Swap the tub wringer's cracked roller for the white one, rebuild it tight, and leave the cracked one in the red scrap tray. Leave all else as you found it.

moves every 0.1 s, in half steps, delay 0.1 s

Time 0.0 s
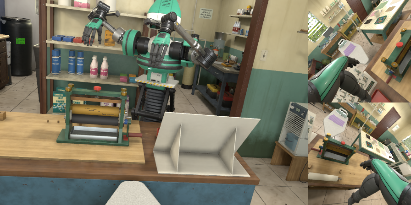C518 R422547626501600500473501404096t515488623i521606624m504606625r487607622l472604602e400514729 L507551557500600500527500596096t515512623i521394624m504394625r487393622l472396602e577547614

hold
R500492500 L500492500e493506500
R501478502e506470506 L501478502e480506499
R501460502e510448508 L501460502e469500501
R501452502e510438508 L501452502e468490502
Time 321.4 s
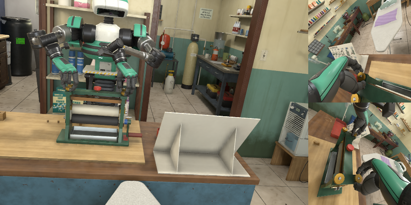C518 R412589537500600500597500475022t516528624i523565625m506565625r490540565l479539559e352550612 L476589544499600499416500555025t515474624i523434625m506434625r490460566l479461559e502557626

R503498501500518500500t500518494m500493497r500500497l501500497 L501500502501520497500t502481494i499508497m499508497r500500497
R502498499500564500500t500519495i499492498m500493498r500500497e438502523 L503500501500564500500r500500497l501499497
R502498499499590498500t500518495l500500498 L503500501501590502500t503481494i499509497m500507497r500500497
R502498499497602499500i499492498r500500497l500500498 L503498501500602500500t502482495i499510498r500500497l500500498e585510539
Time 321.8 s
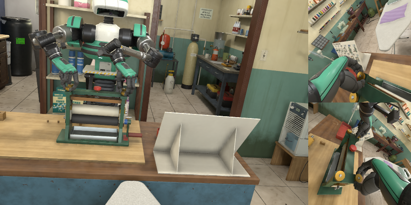C518 R412589537499600501587501451019t516530624i523565625m507565625r490540561l479539555e345550615 L475589544500600500433500574019t515470624i523435625m506437624r490460562l479460555e510559629

R502498499499604498500t501516495i499493498l500500498 L502500499500606500500m500507498r500500497l500500498
R503498498499604498500t501513496i499494499m499494498r500501497l500501498 L502500499500606500500l500500498
R503498498499610498500t501511497i499496499m499495498l500501498 L500500500500612500500t500484495i498509497m500506498r500499497l500499498
R503496498499616498500t501510497m500496498 L500500500500618500500t500487496i499507498m500504498l500499498
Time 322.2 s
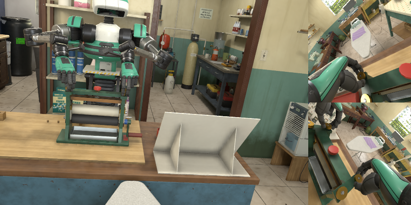C518 R413589537500600501533501406020t515529624i523564625m506564625r490541558l479540553e341547616 L476589544501600500499500600019t515470624i524435625m506437625r490460558l479460553e522560636

R502496496499618498500t501509498i500497499m500497499r500501499l500501499 L502500499501618502500t500490497i499506498
R501496497498614501500t502508498i500499499m500498499l500501499 L502500499499614503500t500492498i500505499m500503499r499499499l500499499
R501496497498604501500r500501499 L502500499499604503500i499506498
R500496500500590500500t502507498i500499500e584490477 L500500500498592501500t500493498i499505499
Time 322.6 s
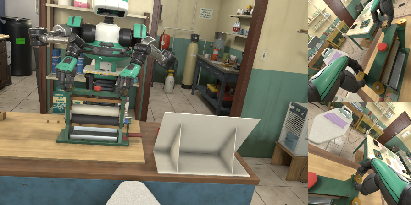C518 R413589537501600500466500406021t514528624i524564625m506565625r490541557l478541551e354547611 L476589544501600500562499578020t515471624i524435625m506436625r490459557l478458551e522560636

R499496498500578500500t501502500m500499500 L500500500498580501500t500497500i500502500m500501500r501500500
R500498500501564502500t500499500i500500501m500501500r500499501 L500498500498562501500t500501500i500499500m500500499l500501500
R500498500501518502500t500499500i500502500 L500498500501516502500t500501500i500499500m500499500e490488492
R501500502501466502500t500499500i500503500m500502500 L500500500501466502500t500502500i500498500m500498500
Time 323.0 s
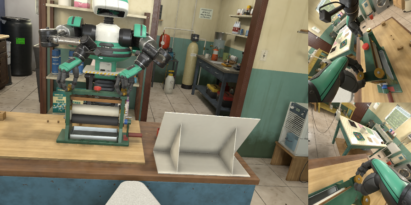C518 R413589537501600499426500433023t514527625i524564625m506566625r490541557l478541551e366546609 L476589544500600499592500540022t516472624i524434626m506435624r491459557l478459551e515556631

R497500502501422502500t500498500i500503500m500502500 L501498502500422500500t500502500i500498500m500497500
R498500504501400502500t500494500i500506500m500506500r500500501l500499501 L498498504500400500500t500506500i500495500m500494500r500501502l501500501
R496500505501388502500t501494500i500506500r500500504l501498503e407504527 L496498505500390500500i500495500m500494500r500502503l501501503
R497500502501386502500m500504500l501498505 L497500502500386500500t500504500r499501506l500501503
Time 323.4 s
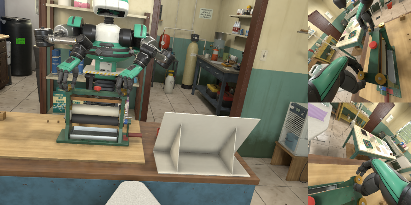C518 R413589537500600500471500404032t514522625i524569625m506570625r490541558l478541552e350547613 L476589544500600500558500581031t515476624i524430626m506431625r491459558l478459552e525559637

R497500499503388501500t501499500i500502500r499501505l500500504 L496498498498388501500m500498501r499500504l500501506
R499502498502390499500t500503500m500500501r500499505l500500505 L498500497498390501500t500499500i500501500r499499506
R499502498502392499500t500506500i500496500m500495500r500499504 L499500498500392500500t500495500i500505500m500504500l501501504
R499500498500394500500 L500498500502394499500t500499500i500501500m500501500
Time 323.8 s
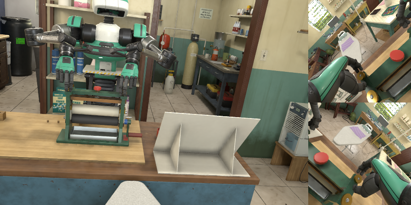C518 R413589537499600500553501415033t515523625i524571625m506571626r490540565l479539559e341549617 L476589544500600500477500597033t515477624i524429626m506428625r490460565l479461559e521559635

R500500500502398499500t500505500i500496500m500494500 L499498498502398499500t500495499i499503499m500503499r501500500e430484458
R501500502502406499500t500504500i500496500m500495500 L500500500502406499500t500498500i500505500m500503500r501500500
R500500500502416499500t500501500i500498500m500499500 L500498500502416499500t500497500m500505500r500500501
R503500501502424499500t500504499m500499499 L500498500502424499500t500502500r499500500
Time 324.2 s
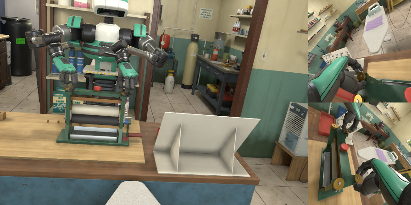C518 R412589537499600500591501458024t515527625i524566625m506565625r490540566l479539559e348551614 L476589544500600499428500569027t515474624i524433625m506432625r491460566l479461559e507557627

R503500501502440499500t501511497i499497499m500496498r500501498l500500498 L500500500502440499500t500497499i499501499m500501499
R501500502500466500500t502520494i499491498m500491497r500500497 L499500503502466499500t501487497i499506498m500505498r500500497l500499498
R501498502t501520494i499491498r500500497l501500497 Lt502480495i499509497m500508497l500500497
Rr500500497 Lr500500497l501500497
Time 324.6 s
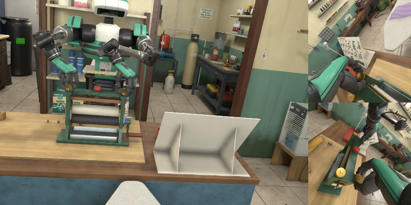C518 R412589537500600500600500491019t516530624i524566625m506563624r490540563l478539558e356549611 L475589544500600500409500541021t515471623i524436625m506435624r490460564l479461558e499556625

Rt500517495r500500497l501501498 Lt502483495i498509497m500508497r500500497l501499497
Rt500514496i499493498m499494498r500500497l500501498 Lr500500497l501499498
Rt500512496i499494498m500495498r500500497l500500498 Lr500500497l500500498
R501498502500510500500t500509498i499496499m500497499l500500498 L501500502500508500500r500500497l500500498
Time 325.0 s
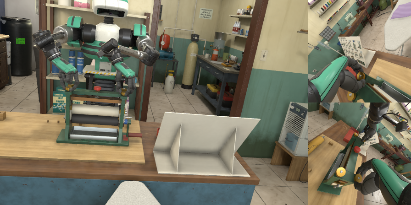C518 R412589537500600500600500491019t515530624i523565625m506563625r490540559l479540554e356549611 L475589544500600500409500541020t515471624i523437625m506436624r490460560l479460554e499556625

R501498502500532500500r500501498l500501498e458500514 L501500502500532500500
R501498502499560498500t500509498l500501498 L501498502500560500500r500499498l500499498
R499498503499582498500t501509498i500497499m500497499r499501498l500501498 L501498502500584500500
R501498502499596498500t502508498m500498499r499501499 L501500502500596500500e585508537
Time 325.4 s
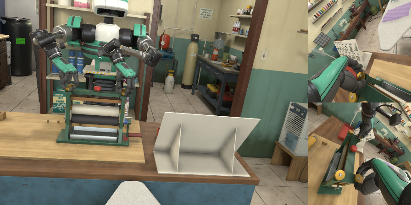C518 R412589537500600500593500464020t514529624i523565625m506564625r490541558l479541552e346550615 L475589544500600500423500564019t517471624i523437625m506436624r490459558l479460552e508558628

R501498502499602498500t502507498i500498499 L501498502500602500500t500483495i499509498r500499498l500499499
R503498501499604498500t502506498r500502500 L501498502498604501500
R503498501499608498500t503507498i499497499m500497499 L501498502499610503500
R503496501499614498500t503511497i499495499m499495498 L500500500499616503500t499484495r499498499
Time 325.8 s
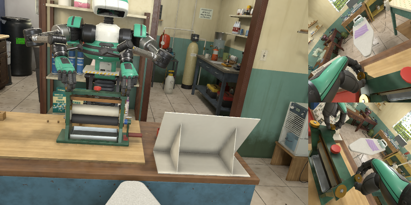C518 R412590537500600501540501409020t514529624i524565625m507564625r490543557l478541551e340547617 L475589544501600501492499600019t517470624i523436625m506436624r490458556l478459551e522559636

R502496499499618498500t504516495i499493498m499493497 L502500499498618501500t498486496m500507498
R503496498500618500500t504518495i499492498m499492497r500500499 L502500499498616501500t498487496i499508497
R502496499500608500500t504517495 L502498499498606501500i499507498m500506498
R502496499498596501500t503516495i499493498m500494498 L502498499499594503500t499489497
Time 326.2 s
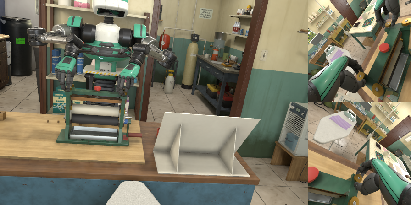C518 R412590537501600500472501404019t514530624i523565625m505563624r490543556l478541551e352547612 L475589544501600500557499582019t515470624i524437625m506435625r490457556l478458551e523559636

R502496499498582501500t502508498i500497499m500497499e583492480 L502498499499582503500t500495499i500503499m500503499
R501496497501574502500t500500499i500501500m500501500r500500501 L499500498501572502500t501500500i500501500m499500500
R501496497501538502500t501499500 L499498498500536500500t500501500i500499500m500499500
R500496500501488502500t501499500i500502500m500502500 L500500500500486500500t499501500i499499500m500498500
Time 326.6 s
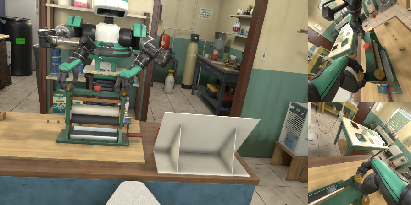C518 R413589537500600499426500432022t513527624i524565625m505564625r490543557l478541551e366546609 L475589544500600500592500540022t517473624i524436625m506435625r490457556l478458551e515556630

R498498501501438502500t501499500i500503500m500502500 L501500502500438500500t499501500i500497500m501497500
R497500502503406501500t501498500i500504500m500503500e411500519 L499500503500406500500t499503500i500497500m500496500e560514539
R497500502503392501500t501494500i500506500m500507500r500499502l501498502 L498498501500392500500t499506500i500493500m500495500r500501502l501502502
R497500502501386502500m501506500r500498506l500498505 L497498502498388501500i500494500m500496500r500502506l500502505
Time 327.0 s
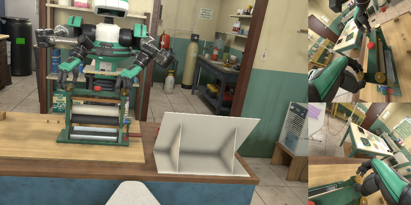C518 R413589537500600500473500404030t514524624i524570625m505568625r490542558l479541552e351546612 L476589544501600500557499582030t516475624i524430625m506430625r490457556l478459551e524558637

R498500501501386502500l500498505 L496498501499386503500m500497500r500501504l501502505
R499500498500386500500r500500504 L497500499501386502500t500502500r500503504l500500503
R499502498502388499500t500505501i500497501m500496501r500499504l501500504 L499500498500388500500t500496500i500505500m500504500r500501506l501500504
R497502499502392499500 L499500498500390500500
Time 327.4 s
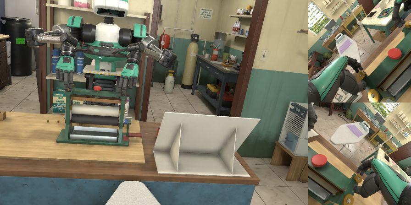C518 R413589537499600500548501412035t515522624i524572625m506571625r490541564l479539557e340549617 L476589544499600500483500599035t515478624i524428625m506428625r490460563l479461557e522558635

R499500498502396499500t500505500i500496500m500495500 L499500498502394499500t500496500i500505500m500504500e430488458
R499498498502404499500t500505500i500494500m500495500l500500501 L500498500502404499500t500496500i500505500m500504500l500500501
R502500499502412499500t500503499i500498500m500498499 L500498500502414499500m500504500
R501500502502424499500t501509498i500496499m500496499r500500499l500500499 L500500500502422499500t500501500i500501500m500499500
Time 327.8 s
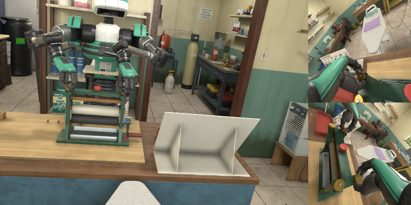C518 R412589537499600500592501461023t515528625i524567626m506566625r490540566l479539560e347551614 L476589544499600499426500567024t514474624i524435626m506434625r490460566l479461560e509556628

R501500502500438500500t501515496i499493498m500494498r500500497l501500497 L500500500503436498500t501496499i499502499m500500499r500500499l500500499
R500498500500484500500t501519494i499492498m500492497e512490497 L499500503503482498500t502488497i499505498m500504498r500500497l500500497
R502500499500532500500m500491496r500500497l501500497 L499500503502534499500t502481495i499508498m500508498l501500497
R502498499500574500500t500518494i499493498r500500497 L502500503500574500500i499507498m500507498r500500497e574508527
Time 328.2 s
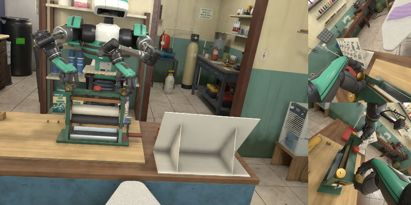C518 R412589537500600500598500480019t516530624i524565625m507565625r490540563l479539557e350550613 L475589544500600500414500550020t516471624i523437625m506435624r490460564l478461558e504556626

R503498501497594499500t500516495m499491497r500500497l500500498 L502500503500594500500t501483495i499508498m500508498r500500497l501499498
R503498501497604499500t500515495i499494498m499492497r500500497l500500498 L503500501500602500500i499509497l501499498
R502498499499604498500t500514496r500500497l500501498 L503500501500604500500t499483494r500500497l500500498
R502498499499606498500t500513496i499495499m500493498l500501498 L503500501501608502500t499484495i499509498l500500498
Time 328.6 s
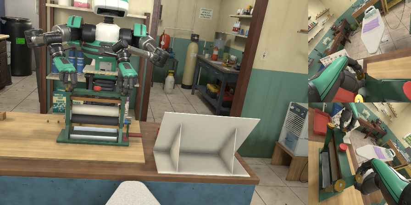C518 R412589537499600501561501421019t515530624i524564625m506565625r491540559l479539554e340548617 L475589544501600500467500595019t517470624i524437625m507436625r490460561l479460555e519558633

R502498499499612498500i499496499r500501498l500501498 L503500501501614502500t498485495i499508498r500499497l500500498
R501498497499616498500t500513497 L503500501500618500500t498486496m499507498l500499498e531498520
R501498497499618498500t501511497i499496499m500493497l500501499 L503500501500618500500t498488497i499506498m499506498r500499498l500499498
R501496497498612501500t501510497i499497499m500494498r499501499 L503500498498610501500t498491497i499505498m500505498r500499498
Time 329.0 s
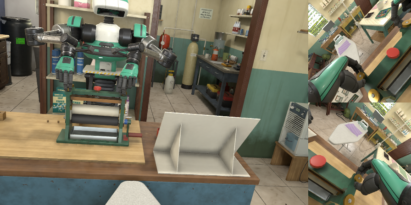C518 R413589537501600501498501400020t515529624i524564625m506565625r491540557l479540552e347547614 L475589544501600500535499594019t516470624i524437625m506436625r490459558l478459552e525558637

R499496498498600501500i500498499m500496498l500501499 L503500498499598503500t498492498i499504499m500504498l500499499
R499496498500586500500t501506499i500499500m500498499r500501500 L503500498499586503500t499495499i499503499m500502499
R500498500500576500500t500502500i500500501m500499500r501500500l500499500 L502500499498576501500t500498500i500501500m499500500r500500501l500500501
R500498500501552502500t501500500i500501500m500501500r501499501 L501500497498552501500t500501500i500499500m500499500l500501501
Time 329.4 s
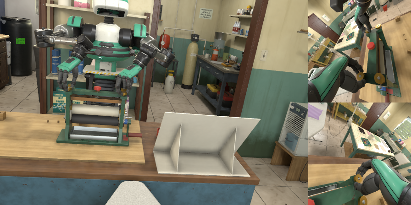C518 R413589537501600499433500426022t514528625i524564625m507565625r491541557l478541551e363547610 L475589544500600500587500549021t517471624i524436625m506435625r490458557l478458551e518556632

R500498500501502502500t501500500i500502500m500501500e506494498 L501500497500504500500i500499500m500498500
R500500500501450502500t501499500i500503500m500502500e453496505 L502500499500452500500t499501500i500498500m500498500
R498500501501414502500t500498500i500503500m500503500 L499500503500414500500t499502500i500498500m500497501
R498502504503396501500t500493500i500506500m500506500r499500502l501500502 L498500504501396502500t499507500i500493500m500494501r500500502l501500502
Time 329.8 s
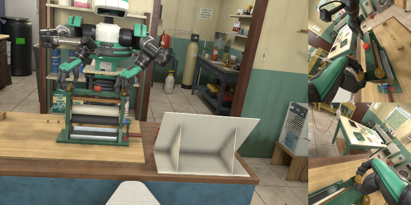C518 R413589536500600499442499418026t515526625i524567625m507567626r491540557l478540551e357546611 L476589543501600500580500559025t517473624i524434625m506433625r490458558l478459552e522557635

R498500504503386501500t500493499l501499505e408504528 L497498502501388502500t499506500i499492500r500502503l501502503e527516523
R498500501500384500500r499500505l500499504 L496498501499386503500t499504500i500495500r500501506l501501505
R497502499500384500500t500499500r500499504 L497500499500386500500i500499500
R497500499502386499500t500504500i500498500m499496499r500500506l500500504 L499498498500388500500t499496500i500503500m500504500r500500505l500500504
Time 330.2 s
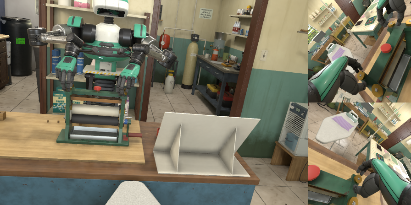C518 R413589537499600500525500403038t515519624i524572625m507572626r490540562l478539556e342548616 L476589544500600500508500600037t516479624i524426625m506427626r490460563l479461557e524560637

R500500500502390499500t500505500i500496500m499495499 L499498498500390500500t499495500i500505500m500505500
R500500500502394499500t500505500i500496500m500495500 L499500498500392500500t500495500i500505500m500505500
R500502500502400499500t500504500i500496500m500496500 L499500498502400499500t500496500i500505500m500505500
R502502499501410497500t500504500i500496500m500496500 L498500501502410499500t500496500i500505500
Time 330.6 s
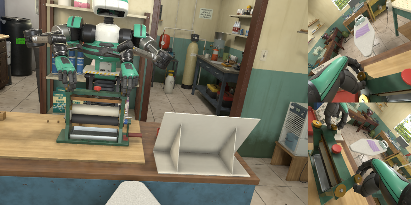C518 R412589537499600500583501444027t515525624i524568625m506567625r490540566l478539559e343550616 L476589544499600499439500580026t515474624i524432625m506434626r490460566l479461559e512559630

R503502501501420497500t500504500 L498500501503420498500t500497499i500501500m500502499r500500499
R501500502500430500500t500501500i499500500m501500500 L501500502504430499500t501490498i499503499m500504498r500500497l500500498e431476472
R501498502500468500500t501507498i499497499m500497499r500500498l501500499 L501500502503468501500t502484495i499506498m500507497l501500497
R500498500500520500500t501514496i499493498m500493498r500500497l501500497 L501498502502518499500t503483495i499506498m500507497r500500497
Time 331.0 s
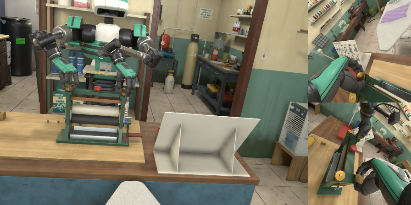C518 R412589537500600500599500485023t515528624i523567625m507565625r490540566l478539559e354550612 L475589544500600500411500547021t513472624i523435625m506436625r490460564l478461558e501556625

R500500500500564500500t502518494i499490497m499491496r500500497e438502523 L501500502502564499500t504481494i499508498m500509497r500500497l501499497
R501498502498590501500m499492497r500500497l500500497 L501498502502590499500r500500497
R501498502499600498500t502517495i499490498m500492497r500500497 L500498500500602500500r500500497l500500498
R503498501498602497500m500492497r500500497l500501498 L500498500500604500500t501483495m500507497r500500497l500500498
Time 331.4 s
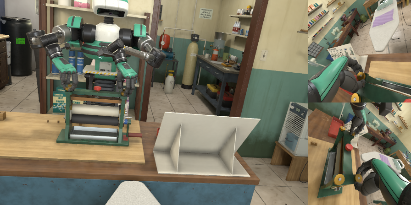C518 R412589537499600500582501443019t514530623i523565625m506563624r490540562l479539556e342550616 L476589544501600500440501580019t515471624i523436625m506437625r491460561l479460555e514559631

R503496501499604498500t503517495r500500497l501501498 L500498500501606502500t500484496i499507498l500500498
R503496501499610498500t504515496i499492498l501501498 L500498500501612502500t500486496i499506498m500505498r500499498l500499498e554496534
R502496499499616498500t504512497i499494498m500494498r500501497l500501498 L500498500501618502500t500488497i500505499
R502496499498618501500t504510498i499495499m500496499 L500498500500618500500t500490497i500503499m500504498r499499499l500499499
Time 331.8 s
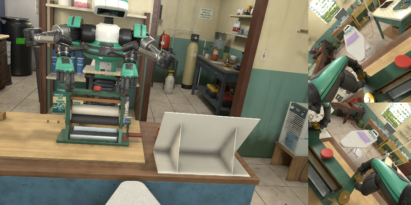C518 R412590537501600501523501403019t513530624i524564625m506563625r490540559l479541553e343547615 L476589544501600500509500600020t515471624i523436625m506437625r491459558l479460552e525559637

R502496499498614501500t504507498i499497499m500497499l500501498 L500498500499614503500t500492498m500503499r499499499l500499499
R503496501498602501500t504506499m500498499r500501499l500501499 L500498500499604503500t500493498
R502496499498590501500t503504499i499498499m500499499 L500498500499590503500t500495499i499503499m500503499
R502496499501578502500t501502500i500499500m500499500l500500501 L500498500498578501500t500498500i500501500m500501500
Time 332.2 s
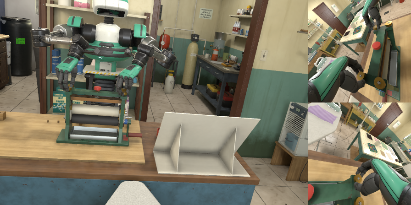C518 R412590537501600500446500416020t514528624i524564625m506563625r490541557l478542551e358547611 L476589544501600500579500562021t515471624i524435625m506436625r490458557l478458551e520558634

R503496501501566502500t500501500i500501500m500501500r500499501l500499501e573488490 L498498501500566500500t500501500i500499500m500499500l500501500
R501496502501542502500t500500499i500502500 L498498501500542500500
Rt500499500i500502500m500502500 Lt500502500i500498500m500498500
Rt501498500i500503500m500502500 Lt500502500i500497500m500497500
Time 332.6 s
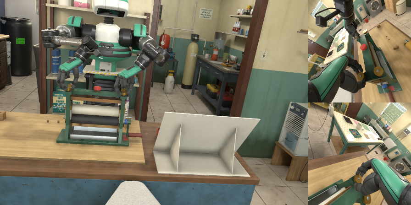C518 R413589537500600500422500437024t513526624i524566625m506565625r491540558l478541552e367546609 L476589544500600500594500534024t515473624i524433625m506435625r490458557l478459551e513555630

Rt501495500i500506500m500506500r500500501l501500501 L500500500500500500500t500505500i500494500m500493500r500501502l501500501
Rt501494500i500506500m500507500r500500503l500500503 L500500500t500505500l501501503
Rt501496500r500499504l500499503 Lt500504500r500501506
Ri500502500r500498503l500499503 Lm500498500r500500504l500501506
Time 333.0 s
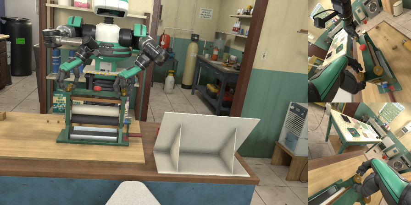C518 R412589537500600500422500437036t514521624i524572625m506572625r491540561l478541555e368546609 L475589544500600500594500534035t515478624i524428625m506428625r490460560l479460554e513555629

Rr500500502l500500503 Lr500500503
R502500499r500500502l500500502 Lr500500502
Rl500500502 Lr500500502l501500502
Rr500500502 Lr500500502
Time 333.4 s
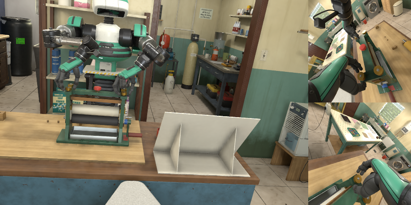C518 R413589537500600501422500437037t515520624i524573625m506573625r491539563l478540557e368546609 L475589544500600500594500534037t515479624i524427625m506427625r490460563l478461558e513555629

Rr499501503l501499502 Lr500500502
hold
Lr500500501
R500500500500488500500 L500498500500486500500
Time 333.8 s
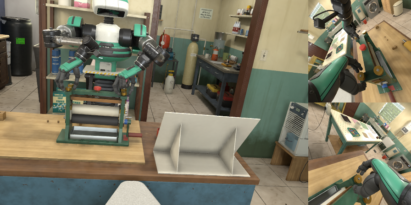C518 R413589537500600501422500437037t515520624i524573625m506573625r490540566l479539560e368546609 L475589544500600500594500534037t515479624i524427625m506427625r490460565l479461560e513555629

R500500500500464500500 L500498500500462500500
R498500501500434500500 L501500502500434500500
R498500501500408500500 L499500503500408500500
R497500502500392500500 L498500504500394500500
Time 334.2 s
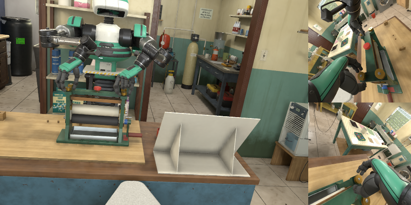C518 R413590537500600501445500416037t515520624i524573625m506573625r490540566l479539560e357547611 L476589544500600500579500562037t515479624i524427625m506427625r490460566l479461560e522559635

R497498502500386500500e409504530 L497498502499388503500e532498522
R498498501500386500500 L498498501499386503500
R500500500500386500500 L499498498500386500500
R499502498502388499500t500503500i500496500m500496500 L499500498500386500500t500496500i500503500m500504500
